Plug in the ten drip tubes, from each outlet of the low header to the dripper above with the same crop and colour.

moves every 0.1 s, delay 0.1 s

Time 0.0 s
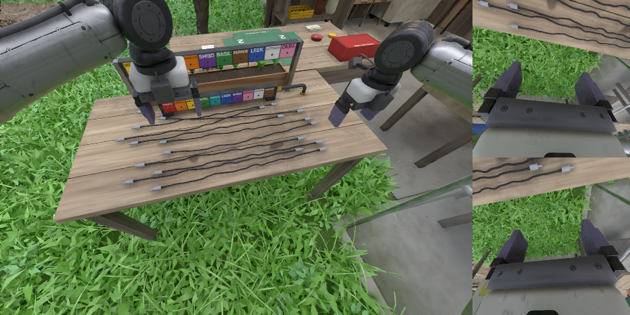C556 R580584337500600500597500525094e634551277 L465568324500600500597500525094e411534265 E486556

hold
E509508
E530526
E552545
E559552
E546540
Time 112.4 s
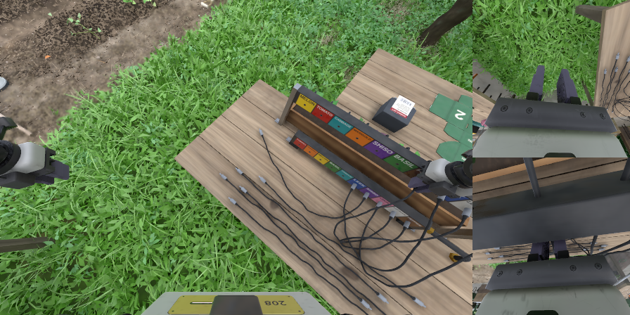C569 R642632277499600499576500435012e653570199 L388604277500600500594500534025e348566207 E500569

R513494514
R504497504500500500500
hold
R504497504501500499500
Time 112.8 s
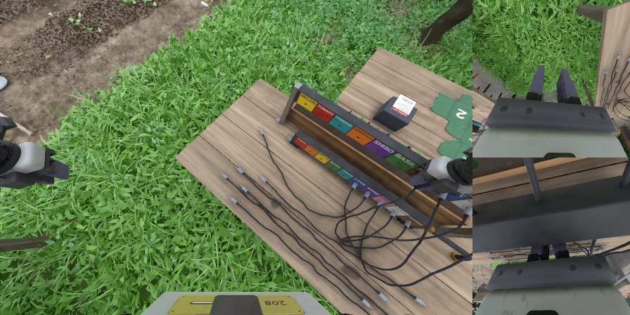C569 R642633277498600497576500434012e653570199 L388604277500600500594500534025e348566207 E500569

hold
hold
R504497505
R503497504
R502498503
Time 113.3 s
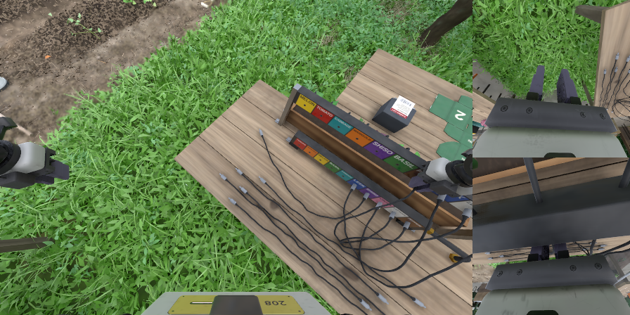C569 R642633277498600497576500435012e653570199 L388604277500600500594500534025e348566207 E500569

hold
R501498501
hold
R500499500
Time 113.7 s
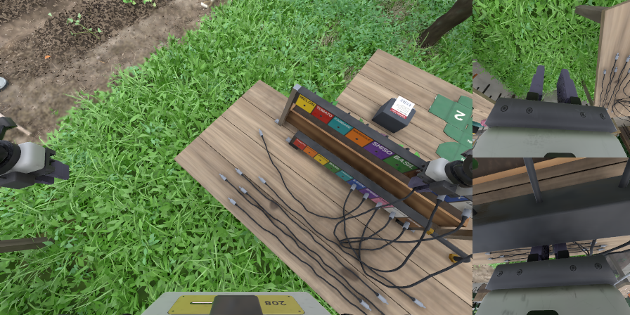C569 R642633277499600498576500434012e653570198 L388604277500600500594500534025e348566206 E500569

hold
R499499499
hold
hold
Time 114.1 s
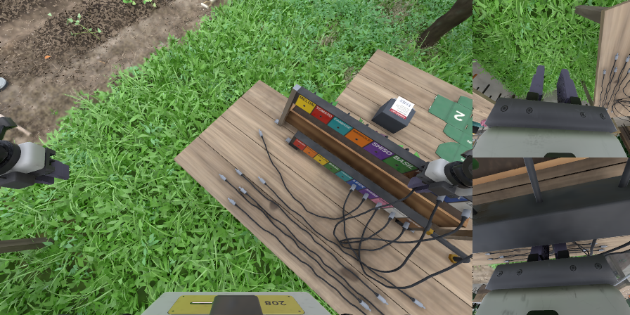C569 R642633277499600499576500434012e652570198 L388604277500600500594500534025e348566206 E500569

hold
R499499499500500500513
hold
hold
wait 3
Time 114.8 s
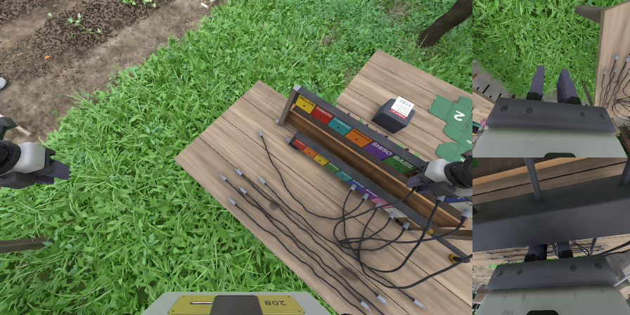C569 R642633276499600499576500434025e652570198 L388604277500600500594500534025e348566206 E500569

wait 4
R499500499
hold
hold
hold
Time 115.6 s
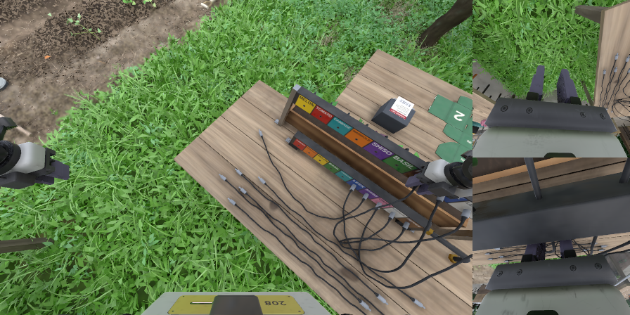C569 R641632276499600499576500434025e652570197 L388604277500600500594500534025e348566206 E500569

R496489495
R489479489
R476475483501498499500
R464478482502495499500
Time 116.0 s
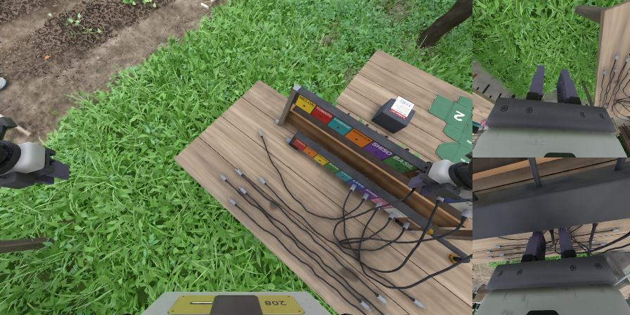C569 R638627273499600499576500435025e652571193 L388604277500600500594500534025e348566206 E500569

R452490491502489499500e499502502
R446504503500485499500e503497523
R442511512500482500500e504492540
R442512513500481500500
